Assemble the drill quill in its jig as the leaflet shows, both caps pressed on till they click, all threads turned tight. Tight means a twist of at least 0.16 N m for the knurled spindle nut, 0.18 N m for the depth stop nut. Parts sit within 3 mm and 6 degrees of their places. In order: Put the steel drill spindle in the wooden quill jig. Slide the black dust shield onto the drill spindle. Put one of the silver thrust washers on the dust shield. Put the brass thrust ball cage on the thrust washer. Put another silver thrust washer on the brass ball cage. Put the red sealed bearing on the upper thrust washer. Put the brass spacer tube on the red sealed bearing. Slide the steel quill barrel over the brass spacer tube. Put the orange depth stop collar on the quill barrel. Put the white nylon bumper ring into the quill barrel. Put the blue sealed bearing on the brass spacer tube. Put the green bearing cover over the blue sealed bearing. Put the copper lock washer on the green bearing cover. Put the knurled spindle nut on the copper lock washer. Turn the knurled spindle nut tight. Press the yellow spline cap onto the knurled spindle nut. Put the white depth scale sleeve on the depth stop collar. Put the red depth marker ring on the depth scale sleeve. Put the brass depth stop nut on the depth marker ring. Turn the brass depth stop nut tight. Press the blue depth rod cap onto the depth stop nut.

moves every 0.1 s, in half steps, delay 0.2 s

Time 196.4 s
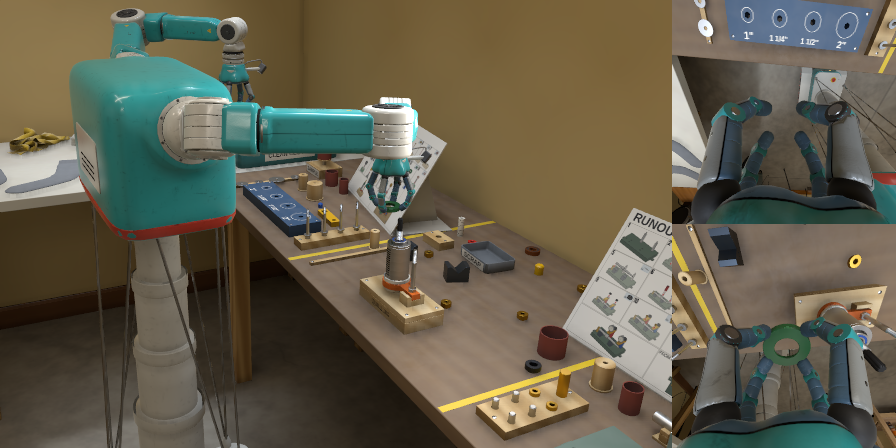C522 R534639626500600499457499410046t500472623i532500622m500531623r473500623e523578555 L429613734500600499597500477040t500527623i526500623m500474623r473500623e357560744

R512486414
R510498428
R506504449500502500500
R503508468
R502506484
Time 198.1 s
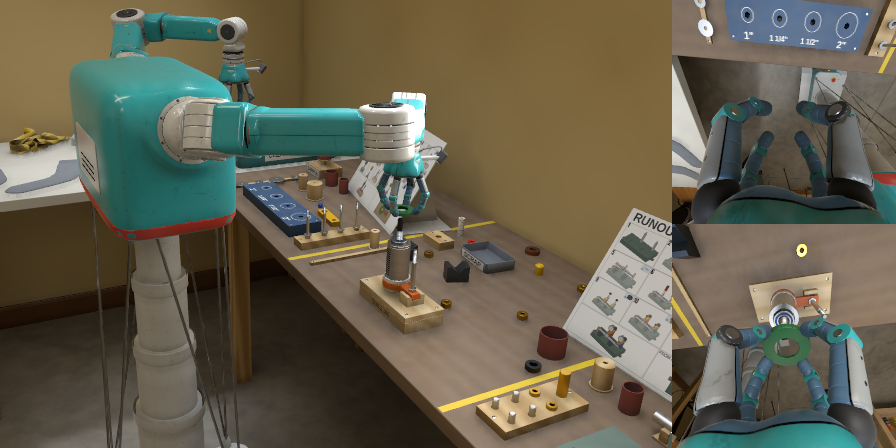C522 R538633600500600499455499411046t500472623i532500623m500531623r473500623e521573531 L429613734500600499597500477040t500527623i526500623m500474623r473500623e357560744

R499528503i488501497m501487496r510501497e501506502
R498530501i488501497m501487496r510501497
R497530499i488501497m501487496r510501497
R497530499i488501497m501487496r510501497
R500528500i488501497m501487496r510501497
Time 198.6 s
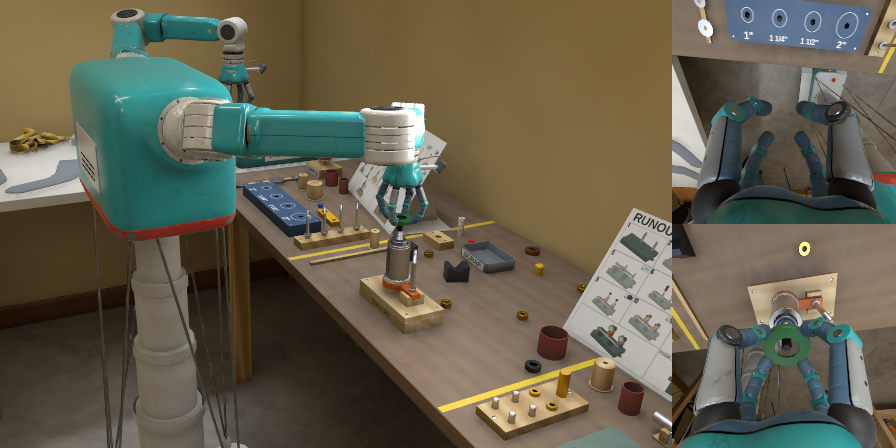C522 R537639601500600499455499411046t500472623i532500623m500531623r473500623e521575532 L429613734500600499597500477040t500527623i526500623m500474623r473500623e357560744

R499528498i488501497m501487496r510501497
R499524498i488501497m501487496r510501497
R497520499i488501496m501487495r510501496
R497516499i488501496m501487496r510501497
R498514501i488501496m501487496r510501497
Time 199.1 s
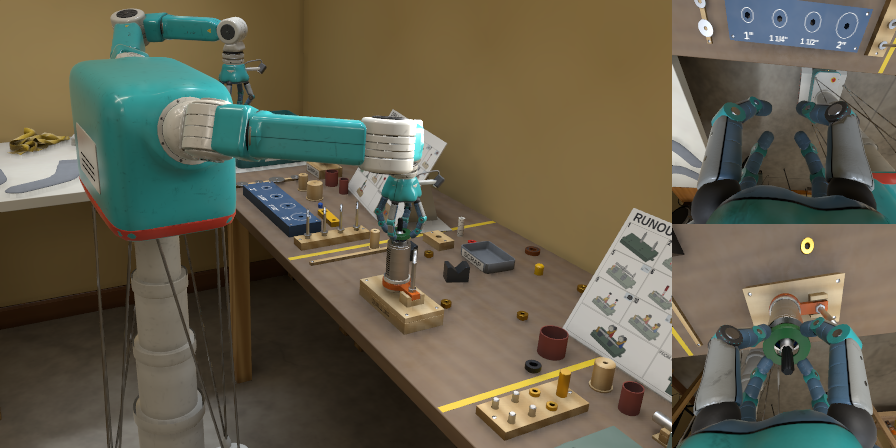C522 R537647601500600499455499411046t500472623i532500623m500531623r473500623e522579533 L429613734500600499597500477040t500527623i526500623m500474623r473500623e357560744

R500512500i488501496m501487496r510501497
R499510498i488501496m501487496r510501497
R499506498i488501497m501487496r510501497
Ri488501497m501487496r510501497
Ri488501497m501487496r510501497
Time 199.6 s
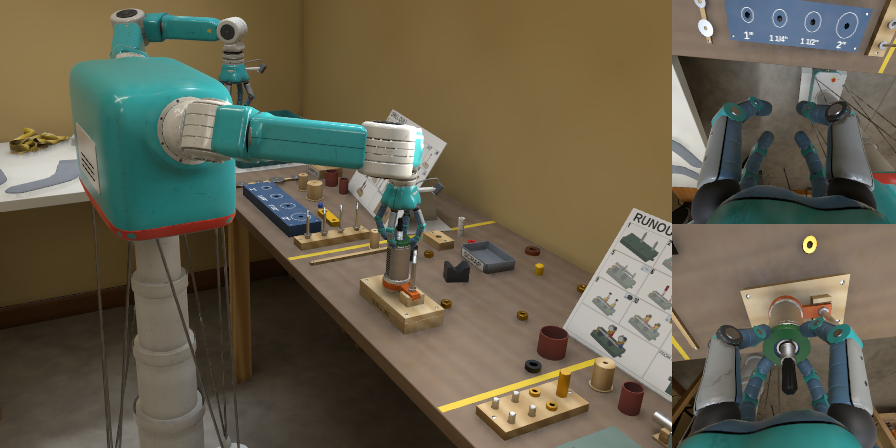C522 R537651601500600499455499411046t500472623i532500622m500531623r473500623e522581533 L429613734500600499597500477040t500527623i526500623m500474623r473500623e357560744

Ri488501497m501487496r510501497
Rt500506498i491501498m501490497r507501498 Lt500504500i505500500m500495500r496500500
R499504498t500502499i497500499m500497499r503500499 L496498506500494500500t500513500i513500500m500487500r487500500
R499502498t500499500i501500500m500501500r499500500 L491498515500486500500t500520500i521500500m500479500r479500500
R499500498t500498500i502500500m500502500r498500500 L484498522500478500500t500525500i526500500m500474500r474500500
R497494499t500497500i503500500m500503500r497500500 L478496529500470500500t500520500i522500500m500478500r478500500
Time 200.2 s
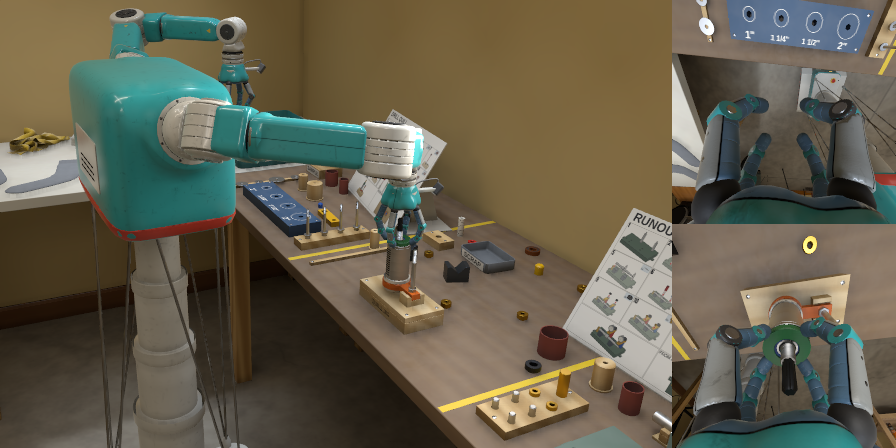C522 R537651601500600499455499411047t500472623i532500622m500532623r472500623e522581533 L428613735500600499598500480056t500535623i534500623m500466623r466500623e356560744

R497476499t500496500i504500500m500504500r496500500 L476496535500466500500
R499456498t500493500i505500500m500504500r494500500 L475498537500464500500
R498432496i503500500m500501500 L473498538500464500500t500502500
R497414493500498500500i500500501r496500500 L472496536500464500500
R492410471500494500500t500499500 L472496536500464500500
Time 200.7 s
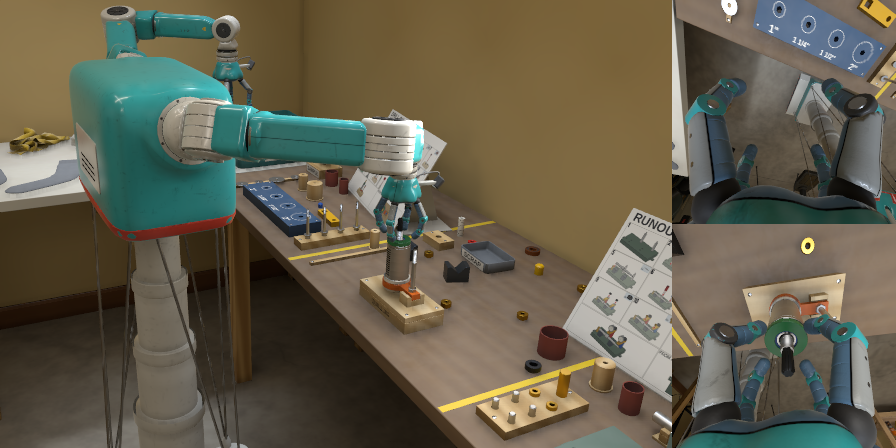C522 R537645601500600499455499411058t500465623i537500622m500537623r466500623e522579533 L423613744500600499600500509104t500558623i559500623m500441623r441500624e351559742

R486416447501490502500 L475498537502462499500
R479430426501488502500 L474498535502462499500
R475444413502488499500m500500501 L474496535500464500500
R474452406500490500500 L477496532500470500500
R475454408500490500500 L481498526500474500500
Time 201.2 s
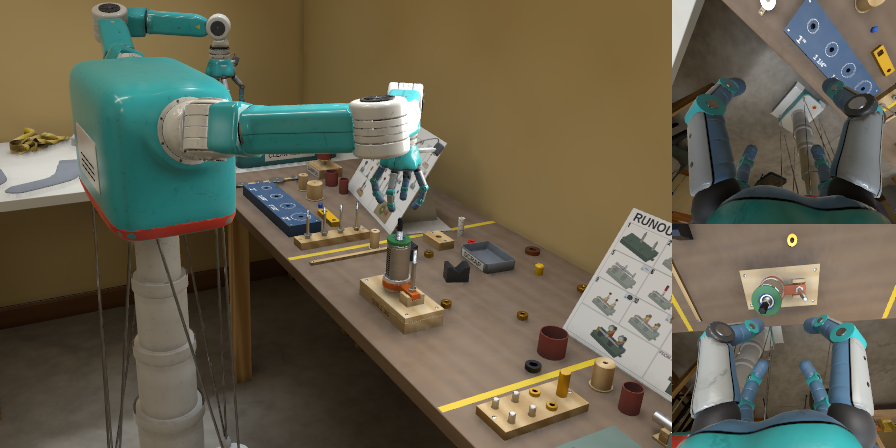C522 R534624588500600500462500407060t500463623i537500623m500536623r463500623e517568521 L416613754500600499591500542105t500559623i559500623m500441623r441500624e345556739

R478460420500490500500 L487498519500480500500
R479466433500490500500 L490498513500486500500
R485474450 L495498509
R489482465499496503500 L497498503
R496490482
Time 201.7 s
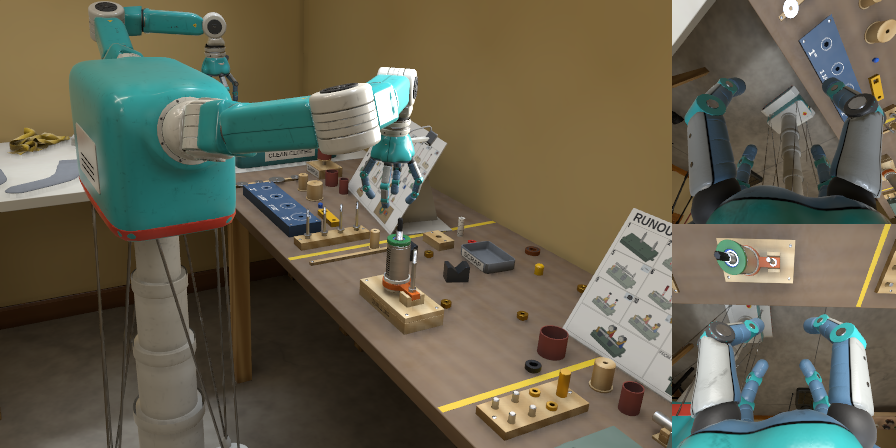C522 R528614567501600500471501404060t500463623i537500623m500536624r463500623e503560501 L412613760500600499581500559105t500559623i559500623m500441623r441500624e343556737

R499496494500498500500
hold
hold
R498496501 B501500499
B506500491
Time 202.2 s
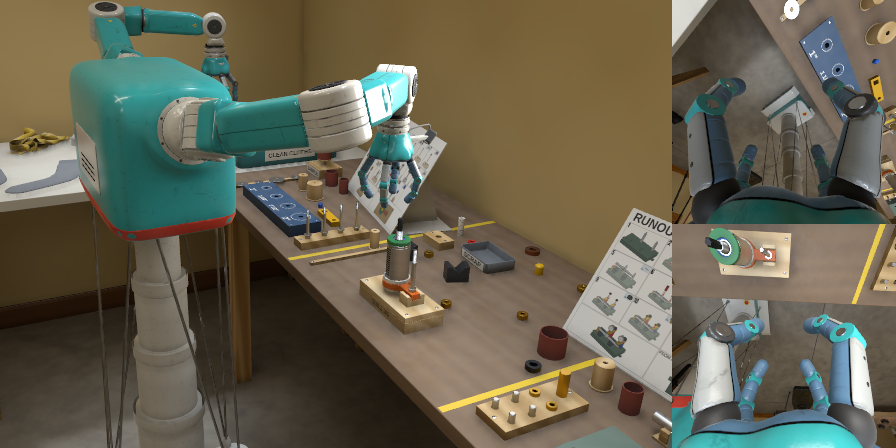C522 R527613564500600500472500404060t500463623i537500623m500536624r463500623e500559497 L412613760500600499581500559105t500559623i559500623m500441623r441500624e343556737

B516500476
R504500500 L507500501500500500500 B526499459
R506502499 B535498444
L506498499 B543498434
R499498498500502500500 B546497430
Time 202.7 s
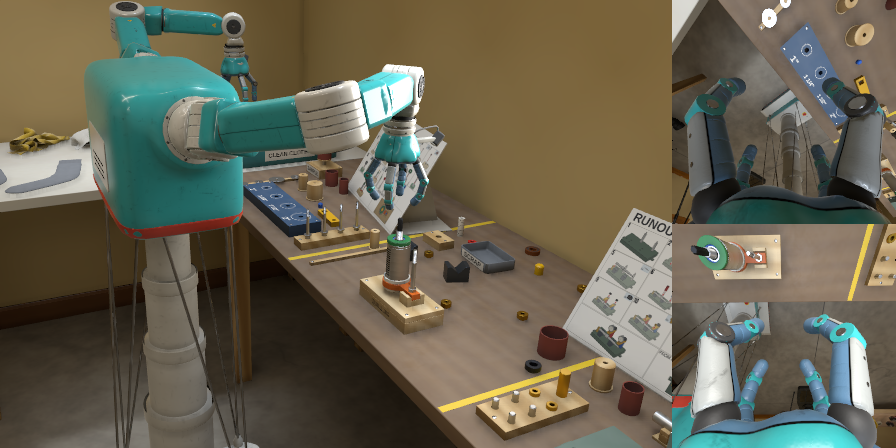C522 R530612560500600500467500406060t500463623i537500623m500536624r463500623e499559495 L426612762501600499584500555105t500559623i559500623m500441623r441500624e356556743

B546495431
B543494439
B537493456
R498498501 B528491479
L492496501 B517490499
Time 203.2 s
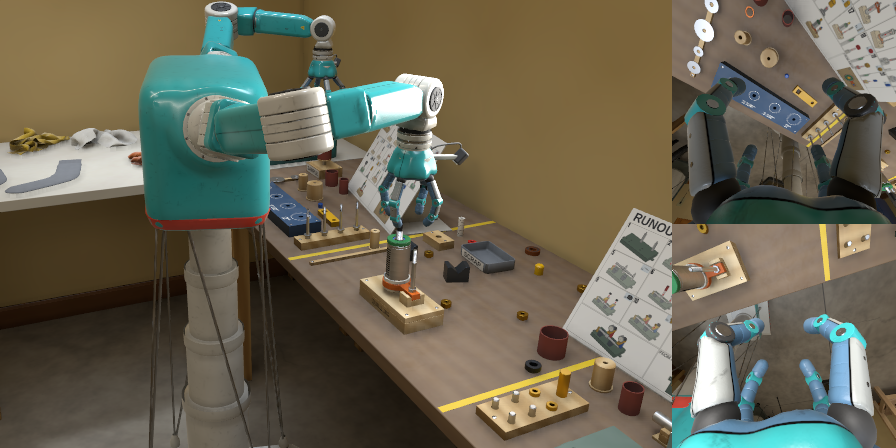C522 R534613536500600500439500420060t500463623i537500623m500536624r463500623e486559484 L496613760500600499596500527105t500559623i559500623m500441623r441500624e417556762

R495496502500498500500 L490496502
hold
hold
hold
hold
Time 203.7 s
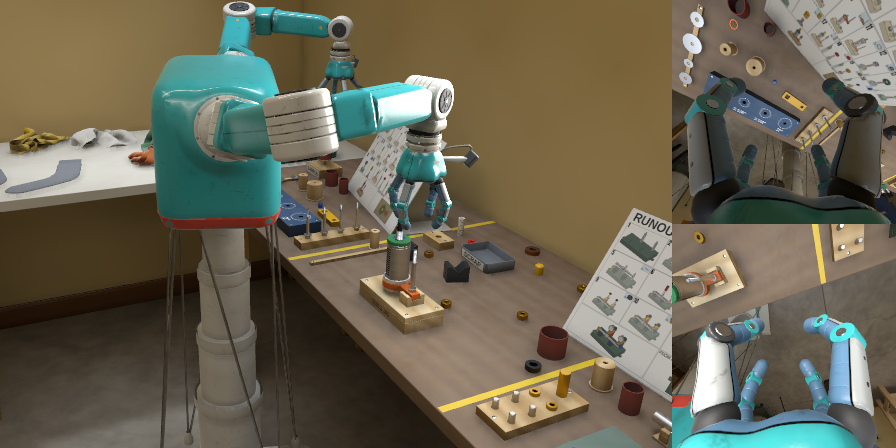C522 R537613535500600500439500421060t500463623i537500623m500536624r463500623e488559483 L502612760500600499597500525105t500559623i559500623m500441623r441500623e430555764

L500498500
hold
hold
hold
hold
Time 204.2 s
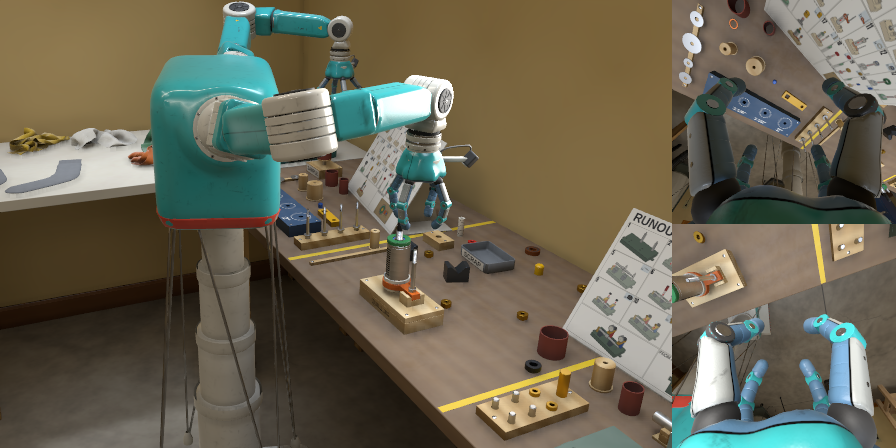C522 R537613535500600500439500421060t500463623i537500623m500536624r463500623e488559483 L503612760500600499597500525105t500559623i559500623m500441623r441500623e430556764

L492510512500494500500 B500500500
L481522526500488500500
L468538540500480500500
L464552553499474503500
L464562562499472503500
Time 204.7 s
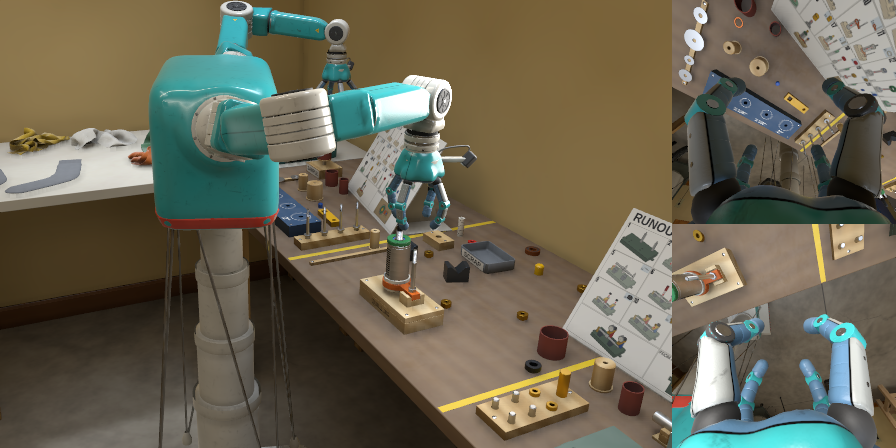C522 R536613535500600500439500421060t500463623i537500623m500536624r463500623e487559483 L499616763500600499595500531105t500559623i559500623m500441623r441500623e428555764

L457564567499470503500
L454564568499468503500
L454566568499468503500
L457568567501468502500
L459570562500468500500
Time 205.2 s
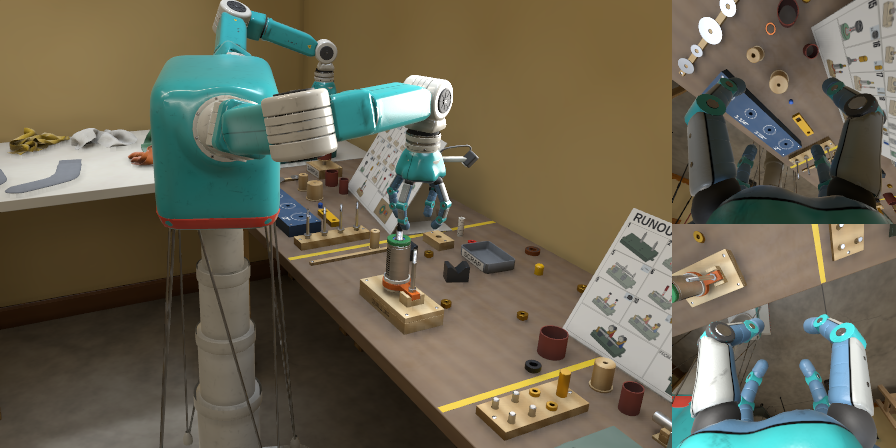C522 R537613535500600500439500421060t500463623i537500623m500536624r463500623e488559483 L489633781498600497582503556105t500559623i559500623m500441623r441500623e424555763

L469580544498468501500
L481592526498468501500
L494600511499468503500
L499600503499468503500
L500588500498472501500
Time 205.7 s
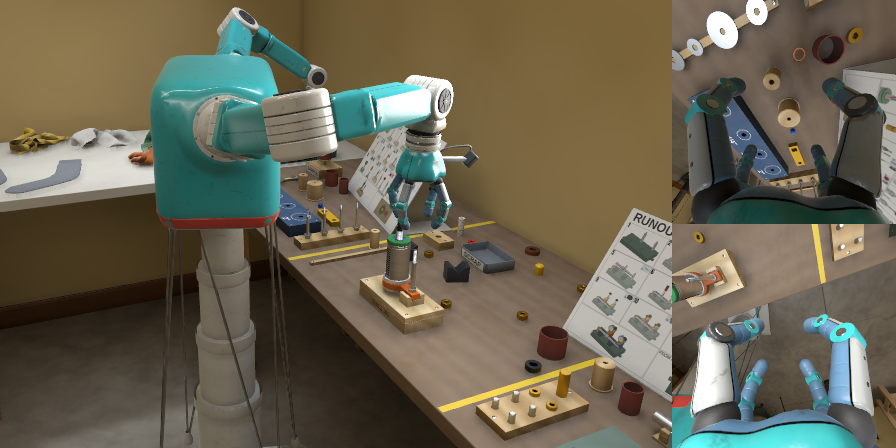C522 R537613535500600500439500421060t500463623i537500623m500536624r463500623e488559483 L481656792497600495562505578105t500559623i559500623m500441623r441500623e428561766

L498572501500476500500
L498554501500482500500
L499538498500488500500
L500520500500494500500
L500508500500498500500
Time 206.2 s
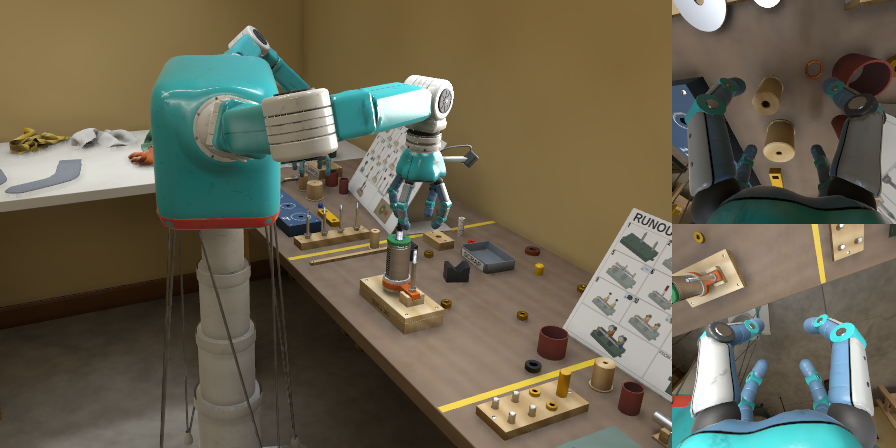C522 R537613535500600500439500421060t500463623i537500623m500536624r463500623e488559483 L481676793497600493543507590105t500559623i559500623m500441623r441500623e435574768

L500502500500498500500
hold
hold
hold
L494516496
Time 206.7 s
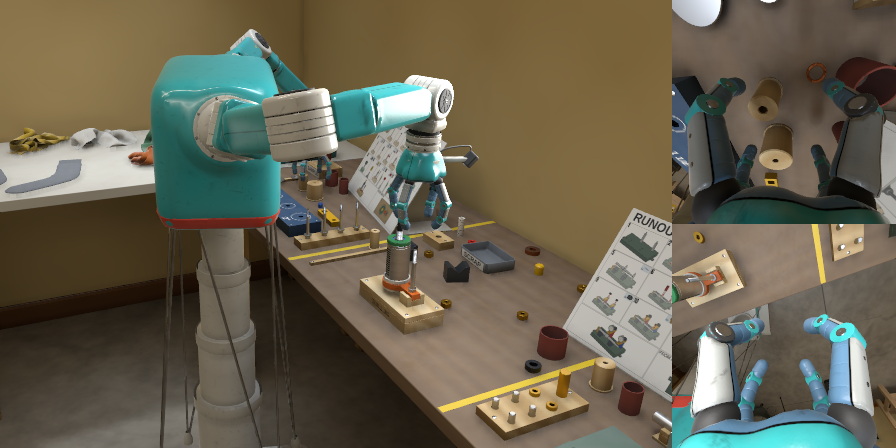C522 R537613535500600500439500421060t500463623i537500623m500536624r463500623e488559483 L481679793497600493541507591105t500559623i559500623m500441623r441500623e437576768

L491536495
L494546496
L497544499e518526501
L497532499
L500518500
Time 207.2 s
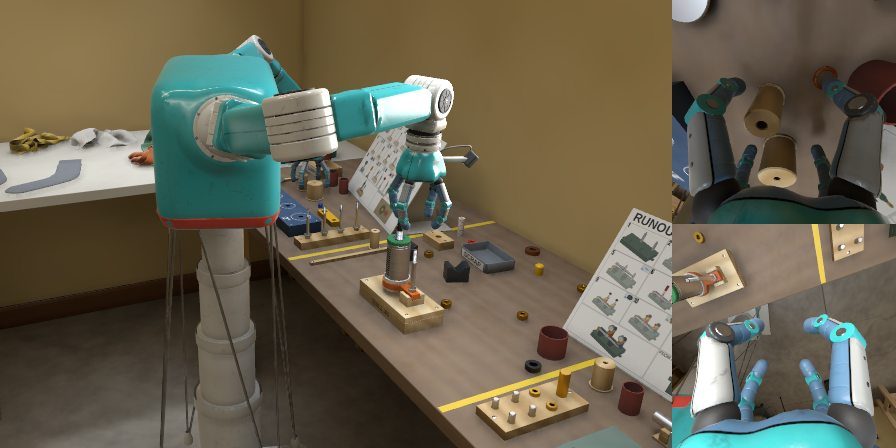C522 R537613535500600500439500421060t500463623i537500623m500536624r463500623e488559483 L480687792497600493541507591105t500559623i559500623m500441623r441500623e438580769

hold
L500502500
hold
hold
L486500504
L474500509
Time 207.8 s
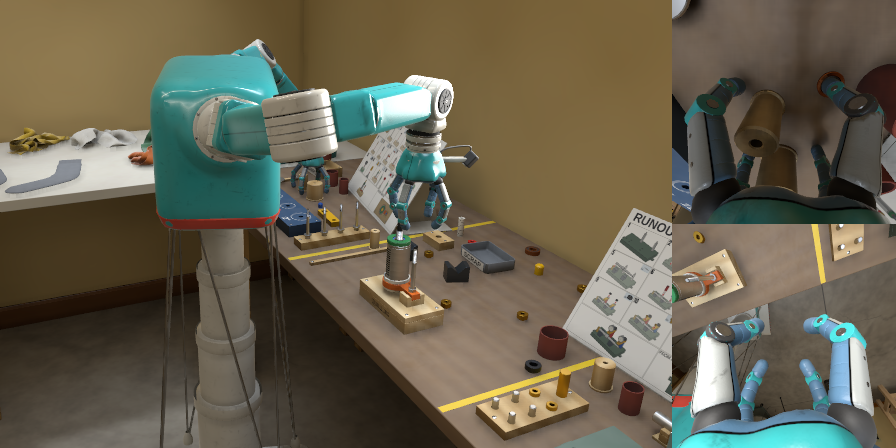C522 R537613535500600500439500421060t500463623i537500623m500536624r463500623e488559483 L480690792497600494541506591104t500559623i559500623m500441623r441500623e440583768

L463498514
L461498515
L467500514
L474496511
L483480505
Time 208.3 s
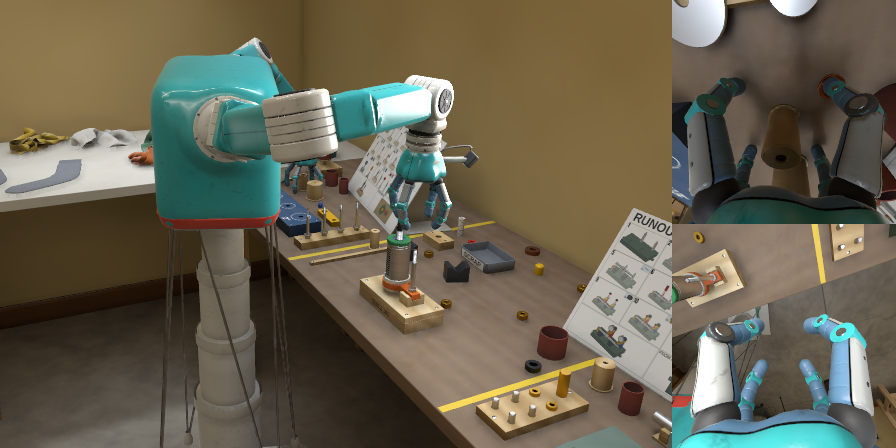C522 R537613535500600500439500421060t500463623i537500623m500536624r463500623e488559483 L474690794497600494541507591105t500560623i559500623m500441623r441500623e437582769

L492464501
L499470498
hold
hold
hold
